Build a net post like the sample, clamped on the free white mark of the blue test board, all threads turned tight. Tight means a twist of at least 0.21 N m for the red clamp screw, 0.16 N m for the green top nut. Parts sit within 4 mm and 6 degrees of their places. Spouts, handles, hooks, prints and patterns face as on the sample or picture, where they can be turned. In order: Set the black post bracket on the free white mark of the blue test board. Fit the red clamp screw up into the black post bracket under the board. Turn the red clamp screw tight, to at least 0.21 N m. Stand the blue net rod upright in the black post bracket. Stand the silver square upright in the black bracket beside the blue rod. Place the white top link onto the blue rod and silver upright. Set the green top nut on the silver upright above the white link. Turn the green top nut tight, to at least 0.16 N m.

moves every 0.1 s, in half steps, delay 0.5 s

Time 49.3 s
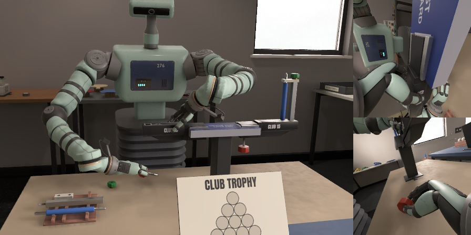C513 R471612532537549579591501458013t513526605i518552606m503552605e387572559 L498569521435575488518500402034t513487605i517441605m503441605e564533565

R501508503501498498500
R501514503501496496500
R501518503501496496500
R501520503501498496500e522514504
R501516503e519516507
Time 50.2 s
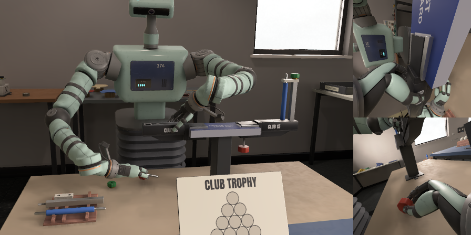C513 R471615532536547581592499460013t513526605i518552606m503552605e391575560 L498569521435575488518500402034t513487605i517441605m503441605e564533565

hold
Rt501506498i500495498m500498499
Rt499500500i500499500m500499500
Rt500499500i500501500m500501500
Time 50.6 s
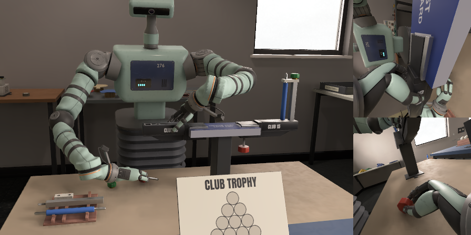C513 R471617532536546581592498460013t513526605i518552606m503552605e393576561 L498569521435575488518500402034t513487605i517441605m503441605e564533565

Rt500499500i500502500m500502500 Lt501465489
Rt500498500i500502500m500503500
Rt500498500i500503500m500503500
Rt500492500i500509500m500508500
Rt500491500i500510500m500509500
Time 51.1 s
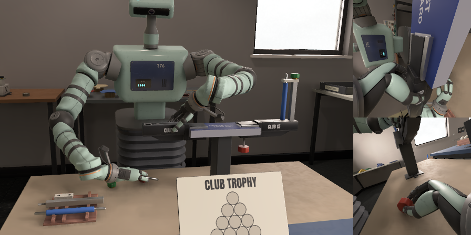C513 R471617532536546581592498460016t513524605i518553606m503553605e393576561 L498569521435575488518500402034t513487605i517441605m503441605e564533565

Rt500493500
hold
hold
hold
R500494500
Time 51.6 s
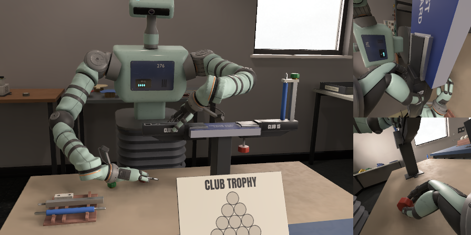C513 R471617532536546581592498460027t513519605i518559606m503559605e393576561 L498569521435575488518500402034t512487605i517441605m503441605e564533565

R498486495
R494478492501506498500
R493474491502514494500t500498500i500501500m500502501
R490474492503526491500t500493500i500507500m500507501
R491476495505538487500t500490500i500510500m500510500
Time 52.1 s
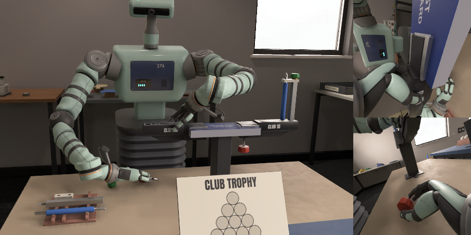C513 R470617532536546581592498460037t513514605i518564606m503564605e392576561 L498569521435575488518500402034t512487605i517441605m503441605e564533565

R493482502505548485500
R494486506506554483500
R495488509504558482500
R494488511502558484500
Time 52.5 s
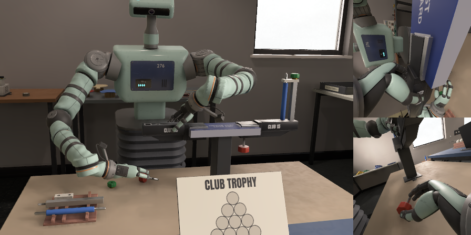C513 R469612530543544578588496453039t513513605i518565606m503565606e387576563 L498569521435575488518500402034t512487605i517441605m503441605e564533565

R496486511499558485500
R496486511498558489500e483518579
R498486512496554492500e483508562
R500486511496550494500e480496533
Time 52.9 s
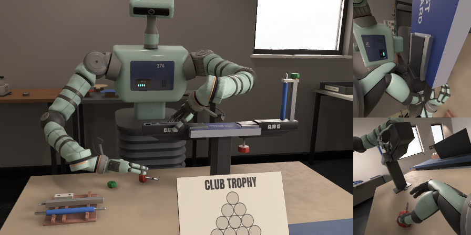C513 R468607529573535558565490424057t513505605i518574606m503574605e376582580 L498569521435575488518500402034t512487605i517441605m503441605e564533565

R500486511495544496500e467472491
R500486511496540501500e463458460
R500488511497536508500e475462451
R502490511501534515500e490474456
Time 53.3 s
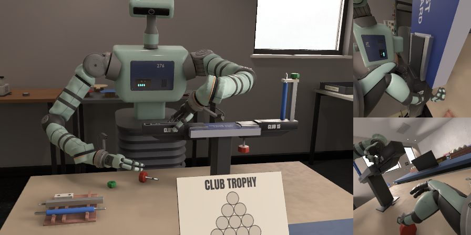C513 R467604529594528520525485404058t513504605i518575606m503575605e371586597 L498569521435575488518500402034t512487605i517441605m503441605e563533565

R505490510506532525500e503480456
R509492512511526534500
R511494512518520540500
R511496512522514546500
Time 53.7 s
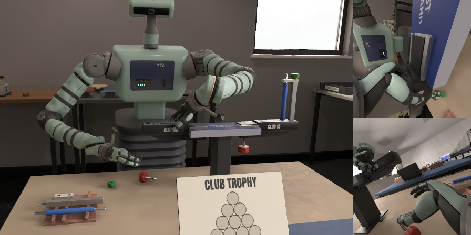C513 R468600531595527488493482402058t513504605i518575606m503575605e365580593 L498569521435575488518500402034t512487605i517441605m503441605e564533565

R513500511525510549500
R514502509526508552500
R513502507528508552500
R513504505528508552500
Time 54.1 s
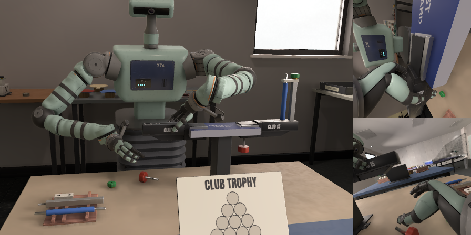C513 R468599532583547471476484404058t513504605i518575606m503575605e367577583 L497569521435575488518500402034t512487605i517441605m503441605e563533565

R513506505526510552500
R513506505524510551500
R512506502521510548500
R510504501519510543500
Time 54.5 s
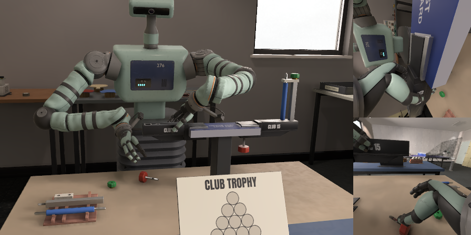C513 R470600534558579478473492404058t513504605i518575606m503575605e379573566 L498569521435575488518500402034t512487605i517441605m503441605e563533565

R506502502513508530500
R504502501507506517500
R501502503503504510500
hold
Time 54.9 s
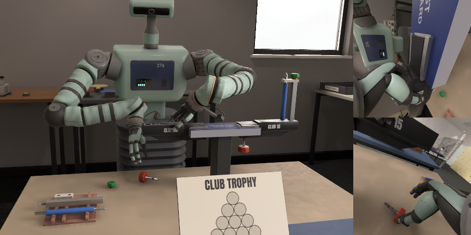C513 R471601536527596490469499405058t513504605i518575606m503575605e393566552 L498569521435575488518500402034t512487605i517441605m503441605e563533565

hold
hold
R501508503
R501518503
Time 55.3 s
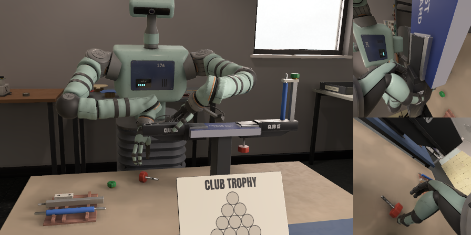C513 R472602536502600499463500407058t513504605i518575606m503575605e407556543 L498569521435575488518500402034t512487605i517441605m503441605e563533565

R501530503
R501542503
R499546502500500500500
R499542502t500501500i500499500m500497500
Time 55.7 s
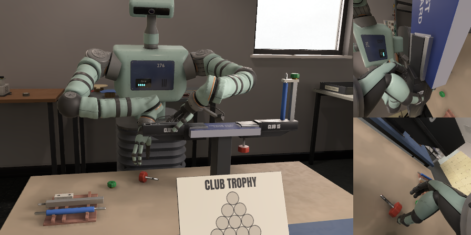C513 R472602536502600499463500407058t513504605i518575606m503575605e407556543 L498569521435575488518500402034t512487605i517441605m503441605e563533565

R501536503500500500500t500503500i500497500m500495500
R501530504
R501520503t500504500i500496500
R501512503t500502500i500499500 Lt503466489
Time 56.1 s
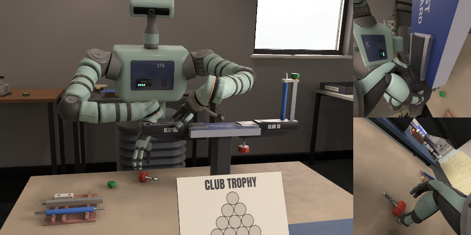C513 R472610536501600500463500407058t513504605i518575606m503575605e407563547 L498569521435575488518500402034t512487605i517441605m503441605e563533565

Rt500509500i500495500m500497500
Rt500503500i500497500m500495500
Rt500504500i500496500m500495500
Rt500503500i500495500m500495500
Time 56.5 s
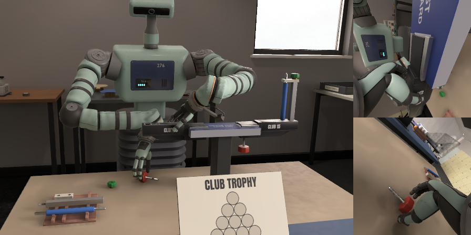C513 R472617536501600500463501407052t513506605i518572606m503570605e406567550 L498569521435575488518500402034t512487605i517441605m503441605e563533565

Ri500495500m500495500
Rt500504500i500494500m500495500
Rt500505500i500494500m500495500
Rt500500499i500493500m501500500
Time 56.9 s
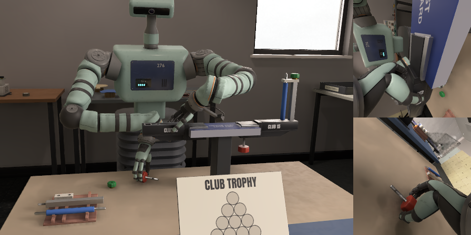C513 R472618536501600500463501407043t513512605i518568606m503567605e406568551 L498569521435575488518500402034t512487605i517441605m503441605e563533565

R499498502t500508499i500495499m500498499
R499494502t501516496i499491497m500495498
R501484503t502523494i499488496m500493498
R501474503t502522495
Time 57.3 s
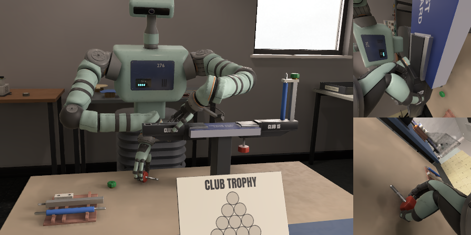C513 R472618536501600500463501407035t513514605i518562606m503561606e406568551 L498569521435575488518500402034t512487605i517441605m503441605e563533565

R501464503i500486497m500492498
R501460503
R501466503
R501476503
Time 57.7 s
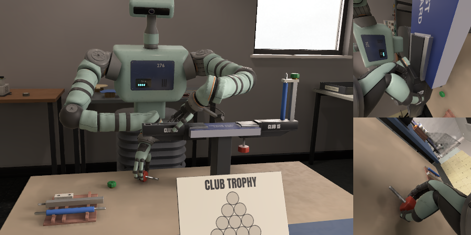C513 R472617536501600500463501407032t513515604i518560605m503560605e406567550 L498569521435575488518500402034t512487605i517441605m503441605e563533565

hold
hold
hold
R501500503
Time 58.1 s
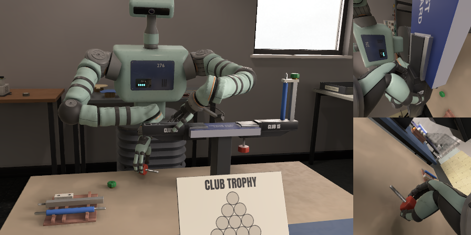C513 R472609536502600500463500407032t513516604i518560606m503560605e407561546 L498569521435575488518500402034t512487605i517441605m503441605e563533565

Re502490494
Re504482489
Re505476487
R506498502501500498500
R515496501503502492500
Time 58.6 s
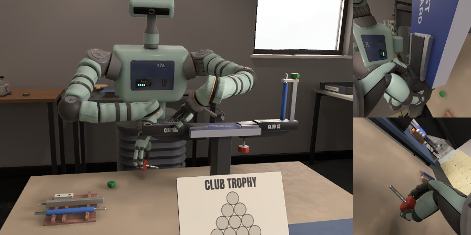C513 R472607536501600500463501407032t513516604i518560606m503560605e407559545 L498569521435575488518500402034t512487605i517441605m503441605e563533565

R527492501504506482500
R546486501502510471500e506526513
R562484505501516460500e514538520
R573484509498520453500
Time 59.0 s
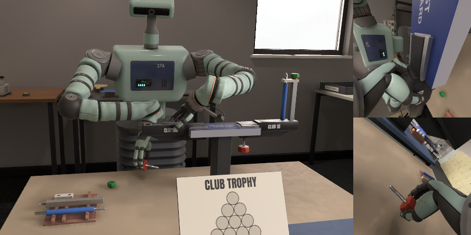C513 R472607536502600500463500407032t513516604i518560606m503560605e408556543 L498569521435575488518500402034t512487605i517441605m503441605e564533565

R576486512489522452500
R575488516479524452500
R568488518472524454500
R559492519466522458500
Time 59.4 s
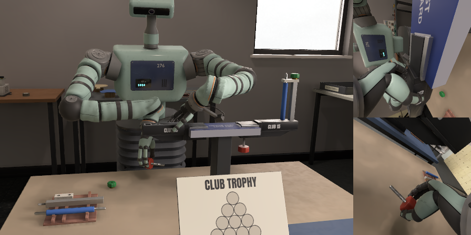C513 R480604536518598502458509410032t513516604i518560606m503560605e410562546 L498569521435575488518500402034t512487605i517441605m503441605e564533565

R551494518459522465500
R543496515456524468500
R536498513455526471500
R530500511454528475500e555510524
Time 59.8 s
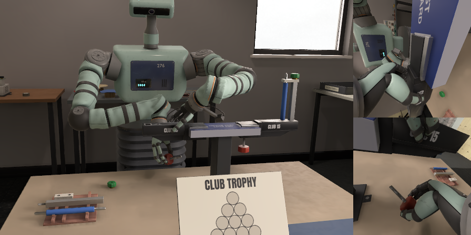C513 R498601537551585487448518416032t513516604i518560606m503560605e417573554 L498569521435575488518500402034t512487605i517441605m503441605e564533565

R525502509455530478500e560510529
R521502505455532478500e560514540
R520504505457534477500
R516504502461536478500
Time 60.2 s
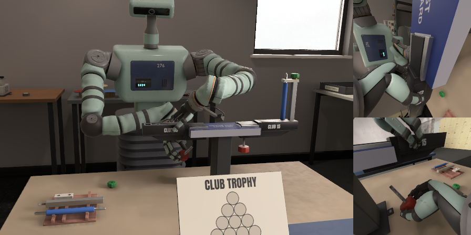C513 R509598539565560454437509423032t513516604i518560606m503560605e427579561 L498569521435575488518500402034t512487605i517441605m503441605e563533565

R514504496464532481500
R513504488471526486500e562482528
R511502476481520489500e557464501
R510498465489512494500e545454480
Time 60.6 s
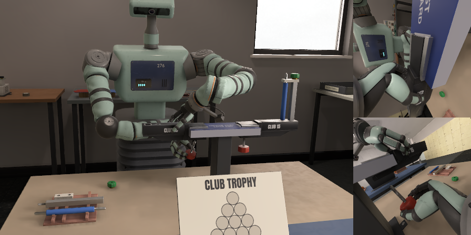C513 R514598539558528423421497439032t513516604i518560606m503560605e440583570 L498569521435575488518500402034t512487605i517441605m503441605e563533565

R508496458497506497500e528460474
R506496460e516472478
R505496468e510478482
R504498482e507482486
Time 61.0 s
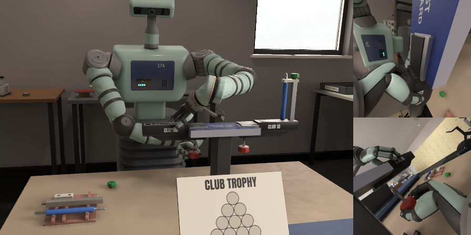C513 R516597536541500409409497459032t513516604i518560606m503560605e454580578 L498569521435575488518500402034t512487605i517441605m503441605e563533565

R501500492e504486489
R501500496e503488491
Re502490494
R499500502
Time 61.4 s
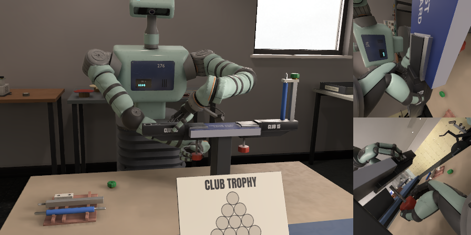C513 R518596527537496407407497463032t513516604i518560606m503560605e459573574 L498569521435575488518500402034t512487605i517441605m503441605e563533565

hold
hold
hold
hold
